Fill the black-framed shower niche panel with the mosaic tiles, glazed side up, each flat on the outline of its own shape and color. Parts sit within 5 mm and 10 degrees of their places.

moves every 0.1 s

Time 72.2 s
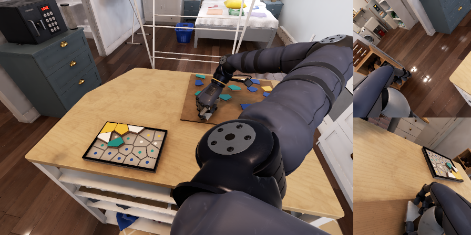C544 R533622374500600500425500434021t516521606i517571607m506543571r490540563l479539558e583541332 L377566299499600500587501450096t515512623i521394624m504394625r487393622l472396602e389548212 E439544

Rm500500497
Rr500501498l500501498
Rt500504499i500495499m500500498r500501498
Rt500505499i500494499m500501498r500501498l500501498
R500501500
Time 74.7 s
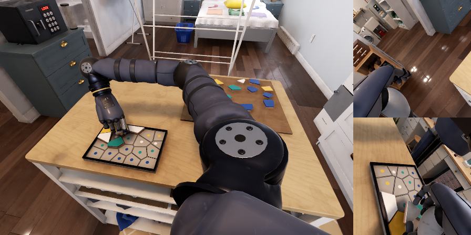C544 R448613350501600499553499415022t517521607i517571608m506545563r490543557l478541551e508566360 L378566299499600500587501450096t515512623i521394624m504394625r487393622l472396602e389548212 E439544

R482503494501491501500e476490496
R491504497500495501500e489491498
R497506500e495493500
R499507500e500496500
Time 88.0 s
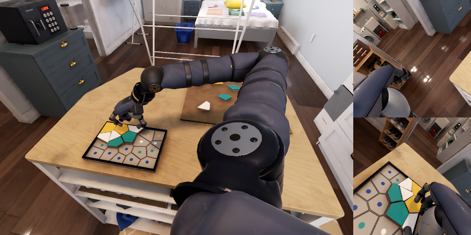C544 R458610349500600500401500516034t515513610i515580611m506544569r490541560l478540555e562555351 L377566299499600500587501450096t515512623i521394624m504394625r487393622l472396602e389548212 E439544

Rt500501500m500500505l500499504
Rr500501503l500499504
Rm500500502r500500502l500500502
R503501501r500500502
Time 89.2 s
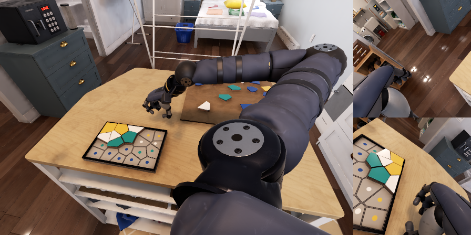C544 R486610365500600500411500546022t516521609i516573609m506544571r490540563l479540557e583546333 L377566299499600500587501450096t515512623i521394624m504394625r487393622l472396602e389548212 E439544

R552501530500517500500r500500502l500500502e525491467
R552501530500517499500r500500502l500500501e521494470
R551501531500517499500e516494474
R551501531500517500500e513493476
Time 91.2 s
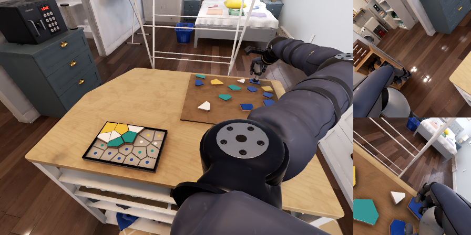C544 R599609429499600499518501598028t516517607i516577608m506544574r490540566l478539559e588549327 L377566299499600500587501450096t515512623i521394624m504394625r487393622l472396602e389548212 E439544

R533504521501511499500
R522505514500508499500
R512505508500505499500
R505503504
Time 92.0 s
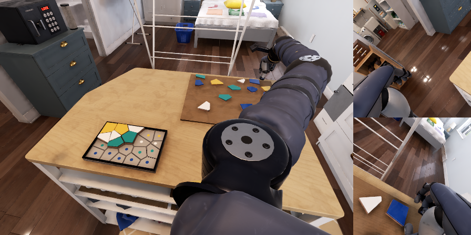C544 R609613437500600500531500595028t516517607i516577608m506544574r490540566l478539559e579555338 L377566299499600500587501450096t515512623i521394624m504394625r487393622l472396602e389548212 E439544

R487524510
R496520504
R501515500
R501511500
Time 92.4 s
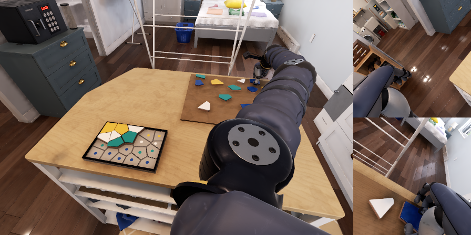C544 R606621439500600500531500595028t516517607i516577608m506544574r490540566l478539559e576559341 L377566299499600500587501450096t515512623i521394624m504394625r487393622l472396602e389548212 E439544

hold
hold
hold
Rt500504500i500496500
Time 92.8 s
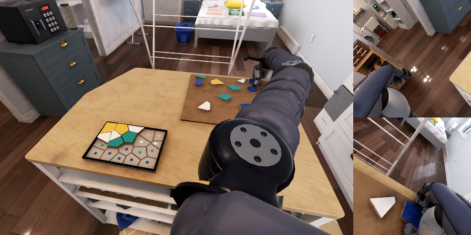C544 R606622439500600500531500595028t516517607i516577608m506544574r490540566l478539559e575560342 L377566299499600500587501450096t515512623i521394624m504394625r487393622l472396602e389548212 E439544

Rt500505500i500495500
R500502500t500505500i500495500
Ri501495500
Rt500499500i500498500
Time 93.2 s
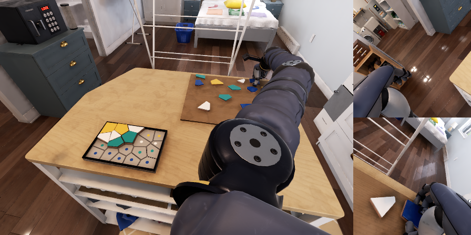C544 R606622439500600500531500595022t516521607i517572608m506544574r490540566l478539559e575560341 L377566299499600500587501450096t515512623i521394624m504394625r487393622l472396602e389548212 E439544

Rt500502499i500496498m500500498r500500498l501500499
Rt501505498i501494497m500500497r500500497l501500497
Rt501506498m500500497r500500497
Rt501508498i501492498m500500497r500500497l501500497
Rm500500497r500500497
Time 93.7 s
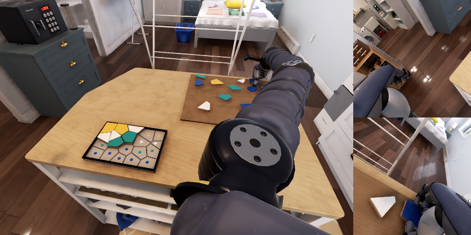C544 R606623439500600500531500595021t517521606i517572607m506544571r490540563l479539556e575560341 L377566299499600500587501450096t515512623i521394624m504394625r487393622l472396602e389548212 E439544

Rm500500497r500500497l500500498
Rm500500497r500500497l500500498
hold
Rm500500497r500501497l500501498
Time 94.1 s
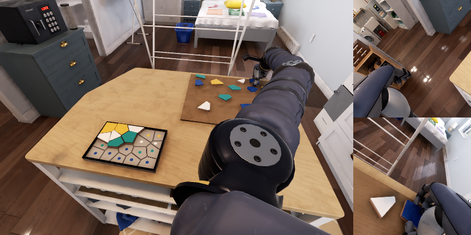C544 R606622439500600500531500595021t517521607i517572608m506544567r490540559l479539554e575560341 L377566299499600500587501450096t515512623i521394624m504394625r487393622l472396602e389548212 E439544

hold
R501502501m500500497l500501498
R501502502
Rm500501498r499501499l500501499
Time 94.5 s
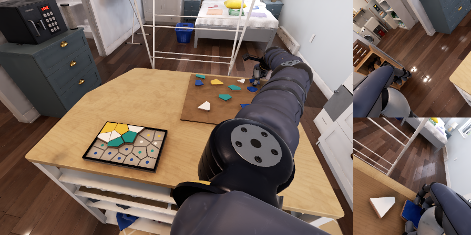C544 R606623439500600500531500595021t517521607i517572608m506544563r490541557l478541551e575560342 L377566299499600500587501450096t515512623i521394624m504394625r487393622l472396602e389548212 E439544

hold
hold
R500495501r500502499
R499488500
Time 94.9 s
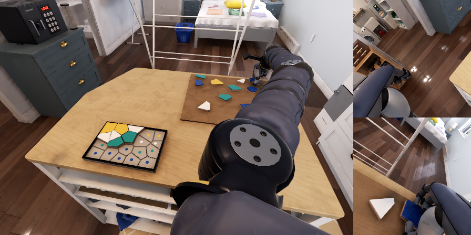C544 R606621439500600500531500595022t517521607i517572608m506545562r490543556l478541551e575559342 L377566299499600500587501450096t515512623i521394624m504394625r487393622l472396602e389548211 E439544

R496485497500498500500
R490485493500495500500
R480487487500489500500
R470490480500484501500
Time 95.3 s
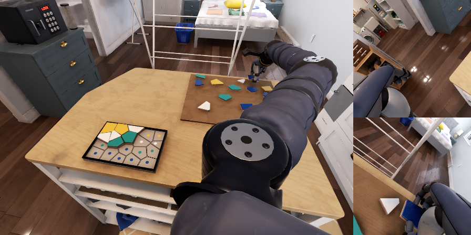C544 R599615435501600500520500598022t517521607i517572608m506545562r490543556l478541551e582554336 L377566299499600500587501450096t515512623i521394624m504394625r487393622l472396602e389548212 E439544

R460493473500479501500
R452496468500474500500
R448499465500472501500
R447501465500472501500
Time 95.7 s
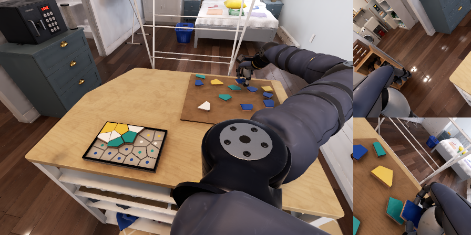C544 R579613422501600501483500598022t517521607i517572608m506545562r490543556l478541551e592551322 L377566299499600500587501450096t515512623i521394624m504394625r487393622l472396602e389548212 E439544

R447502466499472501500
R447502466499472501500
R448501465499472501500
R447501465499472501500
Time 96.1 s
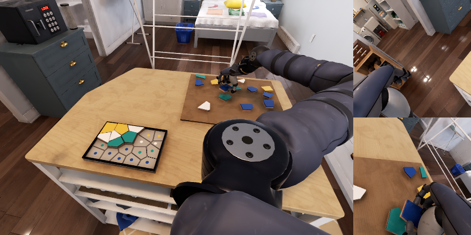C544 R556612408501600500445500583022t517521607i517572608m506545562r490543556l478541551e596553315 L377566299499600500587501450096t515512623i521394624m504394625r487393622l472396602e389548212 E439544

R447502465499472501500
R447502466499472501500
R447502466499472501500
R447502465499472501500
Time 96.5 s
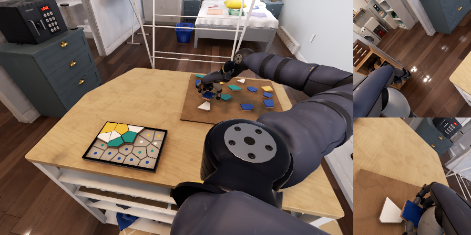C544 R533612394501600501416500554022t517521607i517572608m506545562r490543556l478541551e596555316 L377566299499600500587501450096t515512623i521394624m504394625r487393622l472396602e389548212 E439544

R447502465499472501500
R447501465499472501500
R447501466500472501500
R447501466500473501500
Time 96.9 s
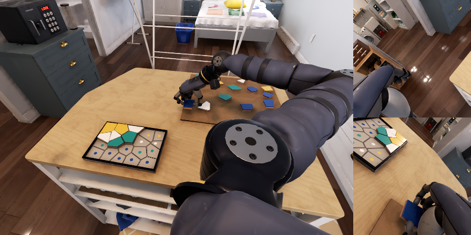C544 R510613379500600501401500515022t517521607i517572608m506545562r490543556l478541551e592556323 L377566299499600500587501450096t515512623i521394624m504394625r487393622l472396602e389548212 E439544

R448501466499473500500e479505528
R448501466499473500500
R448501466499472501500
R448501466500472501500
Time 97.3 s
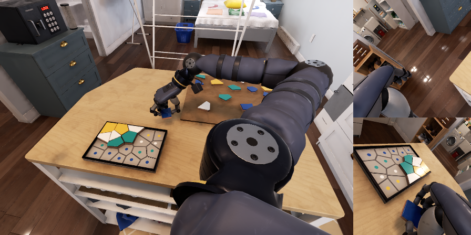C544 R487613365500600500403500474022t517521607i517572608m506545562r490543556l478541551e581557336 L377566299499600500587501450096t515512623i521394624m504394625r487393622l472396602e389548212 E439544

R449501466500473500500
R448500466500473500500
R448501466500473500500
R448501466499473500500
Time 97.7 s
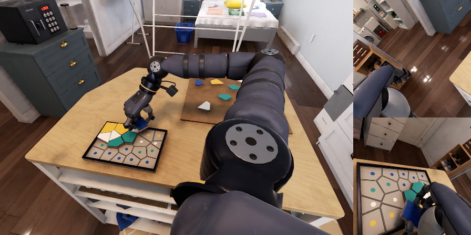C544 R465613351501600500422501438022t517521607i517572608m506545562r490543556l478541551e561556351 L377566299499600500587501450096t515512623i521394624m504394625r487393622l472396602e389548212 E439544

R449501467499473501500t499507498
R449501467500473501500e434496520
R451502467500474500500e432496514
R453502469500476500500e434498507
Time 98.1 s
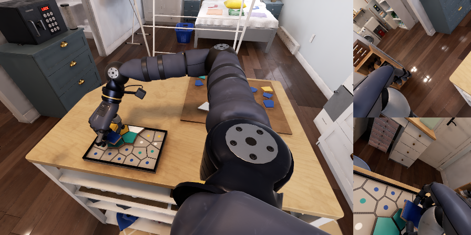C544 R443613337501600500452500412022t516521607i517572608m506545562r490543556l478541551e532556361 L377567299499600500587501450096t515512623i521394624m504394625r487393622l472396602e389548212 E439544

R462504475500481501500e445500502
R472505481500485501500e459500498
R484506488500491500500e474500498
R492506494500496501500
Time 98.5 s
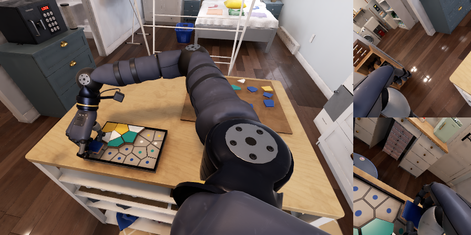C544 R432615330501600500470500405022t516521607i517572608m506545562r490543556l478541551e513556361 L377566299499600500587501450096t515512623i521394624m504394625r487393622l472396602e389548212 E439544

R497507499500499501500
R499508500
hold
hold
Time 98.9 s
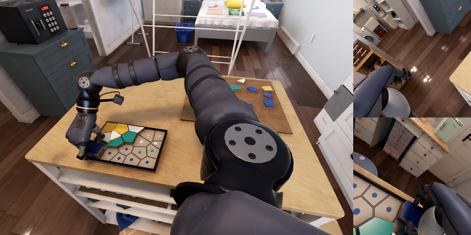C544 R431617330500600500471500404022t516521607i517572608m506545562r490543556l478541551e512558361 L377566299499600500587501450096t515512623i521394624m504394625r487393622l472396602e389548212 E439544

R501501500
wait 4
R500500499
hold
hold
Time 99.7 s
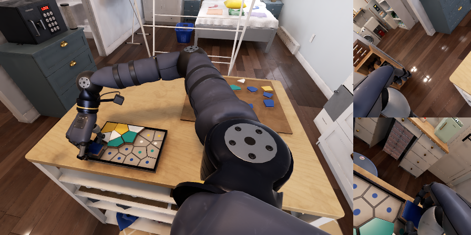C544 R431617330500600500471500404022t516521607i517572608m506545562r490543556l478541551e512557361 L377566299499600500587501450096t515512623i521394624m504394625r487393622l472396602e389548212 E439544

hold
R499503499
R499505498
R499506499
R500505499
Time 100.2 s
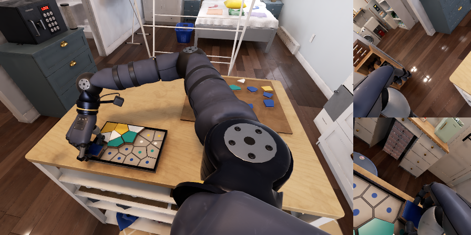C544 R431618330500600500471500404022t516521607i517572608m506545562r490543556l478541551e512558361 L377566299499600500587501450096t515512623i521394624m504394625r487393622l472396602e389548212 E439544

R500505499
R499504499
R499504499
R499504499t501506498i501494498
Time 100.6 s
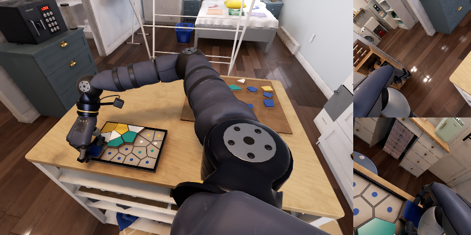C544 R431620329500600500471500404022t516521607i517572608m506545562r490543556l478541551e511559361 L377566299499600500587501450096t515512623i521394624m504394625r487393622l472396602e389548212 E439544

Rt500502499i500498499
Rt500499500i500501500
Rt500497500i500502500
Rt499497500i500502500
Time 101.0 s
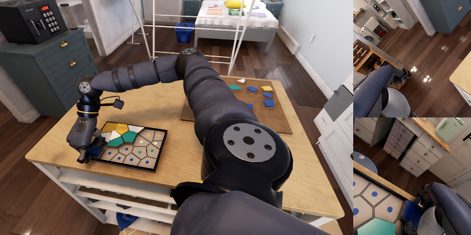C544 R431620329500600500471500404024t516520607i517573608m506545562r490543556l478541551e511559361 L377566299499600500587501450096t515512623i521394624m504394625r487393622l472396602e389548212 E439544

Ri500502500m500500502r500499501l500499501
R500500500m500499506r500499502l501498503
R500494500t501501500m500498507r500498506l501498505
R498486501m500499507r500499504l500499503
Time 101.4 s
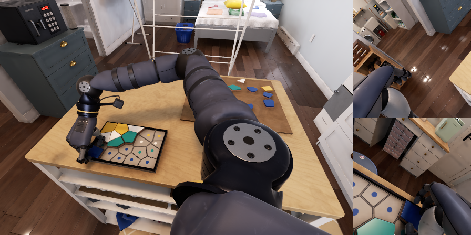C544 R431619329500600500471500404025t516518607i517575608m506543568r490542559l479539554e511559361 L377566299499600500587501450096t515512623i521394624m504394625r487393622l472396602e389548212 E439544

R492478506m500500506r500499506l500500502
R486475511r500499505l500500502
R489483509r500499503e490489498 Le501497502
Rr500500502l501500502
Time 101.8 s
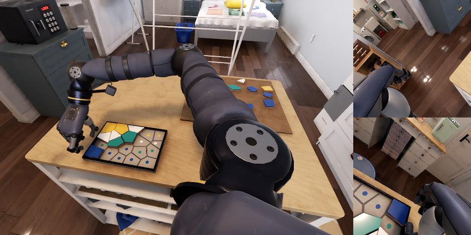C544 R427610333500600500471500404025t516519607i517575608m506543574r490540565l478539557e508555360 L377566299499600500587501450096t515512623i521394624m504394625r487393622l472396602e389548212 E439544

hold
R500501499l500500502
R500501500t500504500i500496500l500500502
R503501504500503500500t500501499i500498499l500500501
